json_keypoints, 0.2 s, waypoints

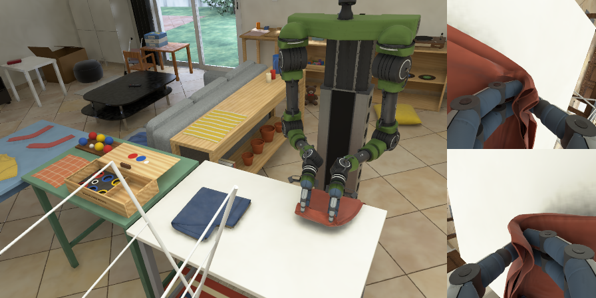R 554 34 858, 63 10 -77, -75 -17 -63, 0, tips 0 -6 146, 12 10 148, -12 11 148. L 551 155 851, 68 9 -73, 71 14 69, 0, tips 0 8 145, 12 -7 147, -12 -6 147. Base. Camera 1606 420 1852, -69 -50 -52, -54 84 -9
{"right": {"points": [479.3, 22.2, 950.7, 561.9, 36.2, 864.2, 546.8, 32.8, 851.5], "thumb": [0.0, -5.7, 145.5], "index": [11.5, 9.9, 147.8], "middle": [-11.5, 10.6, 147.5]}, "left": {"points": [469.6, 143.3, 937.9, 558.3, 156.0, 857.5, 544.0, 153.3, 843.7], "thumb": [0.0, 7.7, 145.1], "index": [11.5, -7.5, 146.8], "middle": [-11.5, -6.3, 147.5]}, "base": [0.0, 0.0, 0.000]}

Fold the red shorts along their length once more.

{"right": {"points": [522.9, 21.7, 948.9, 605.3, 36.1, 862.4, 590.2, 32.7, 849.7], "thumb": [0.0, 25.8, 124.8], "index": [11.5, -17.0, 133.3], "middle": [-11.5, -15.4, 133.7]}, "left": {"points": [511.4, 143.3, 939.5, 599.6, 156.7, 858.5, 585.2, 154.0, 844.9], "thumb": [0.0, -22.0, 125.9], "index": [11.5, 16.8, 133.5], "middle": [-11.5, 20.0, 132.4]}, "base": [0.1, 0.0, 0.000]}
